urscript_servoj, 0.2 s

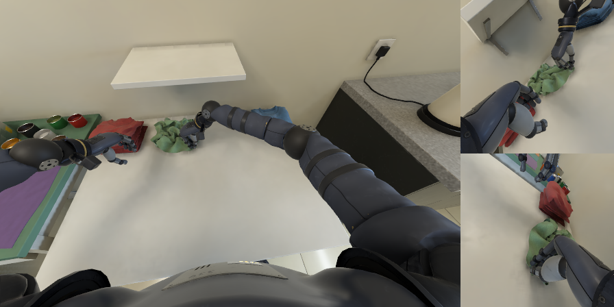R joints 70 2 -82 58 86 -50 -29, 582 139 16, 1 2 -100, 22 98 3, 0, tips 14 37 125, 22 49 125, 4 49 125, -13 47 122, -28 49 110. L joints 48 90 -62 124 63 -34 26, 474 338 109, 17 -6 -98, -92 34 -18, 36, tips 15 -21 124, 21 -72 125, 4 -72 125, -13 -72 122, -28 -75 109. Torso joints 628. Base. Camera 123 -5 551, 60 -4 -80, -7 -100 0
servoj([1.2244, 0.0288, -1.4290, 1.0094, 1.5080, -0.8792, -0.5008]) # right
rq_move(255) # right
set_thumb([0.014, 0.037, 0.125]) # right
set_index([0.022, 0.049, 0.125]) # right
set_middle([0.004, 0.049, 0.125]) # right
set_ring([-0.013, 0.047, 0.122]) # right
set_little([-0.028, 0.049, 0.110]) # right
servoj([0.8410, 1.5722, -1.0736, 2.1612, 1.1069, -0.5955, 0.4507]) # left
rq_move(160) # left
set_thumb([0.015, -0.021, 0.124]) # left
set_index([0.021, -0.072, 0.125]) # left
set_middle([0.004, -0.072, 0.125]) # left
set_ring([-0.013, -0.072, 0.122]) # left
set_little([-0.028, -0.075, 0.109]) # left
set_torso([0.628])
set_base([0.000, 0.000, 0.0000])

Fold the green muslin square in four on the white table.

servoj([1.2208, 0.0306, -1.4292, 1.0101, 1.5075, -0.8780, -0.5014]) # right
set_thumb([0.015, 0.049, 0.122]) # right
set_index([0.021, 0.043, 0.123]) # right
set_middle([0.004, 0.047, 0.124]) # right
set_ring([-0.013, 0.048, 0.122]) # right
servoj([0.8414, 1.5698, -1.0733, 2.1584, 1.1091, -0.5967, 0.4481]) # left
rq_move(159) # left
set_thumb([0.015, -0.022, 0.124]) # left
set_index([0.021, -0.073, 0.124]) # left
set_middle([0.004, -0.073, 0.125]) # left
set_ring([-0.013, -0.073, 0.122]) # left
